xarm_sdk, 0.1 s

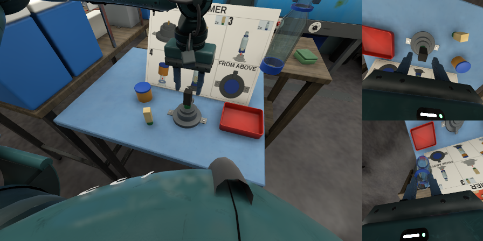R 559 -144 1085, 0 0 -100, 11 99 0, 29. L 441 80 890, 0 0 -100, 8 100 0, 50. Base. Head 14 51. Camera 103 18 1169, 61 15 -78, 24 -97 0
right.set_servo_cartesian([559.1, -143.9, 1084.7, 179.8, -0.3, 173.7])
right.set_gripper_position(226)
left.set_servo_cartesian([440.6, 80.0, 890.5, -180.0, 0.2, 175.6])
left.set_gripper_position(390)
base.move(0.0, 0.0, 0.0)
head.move(13.9, 51.4)

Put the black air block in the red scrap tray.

right.set_servo_cartesian([559.0, -143.6, 1085.3, 179.7, -0.3, 173.7])
right.set_gripper_position(131)
left.set_servo_cartesian([440.4, 80.6, 858.2, -180.0, 0.2, 175.6])
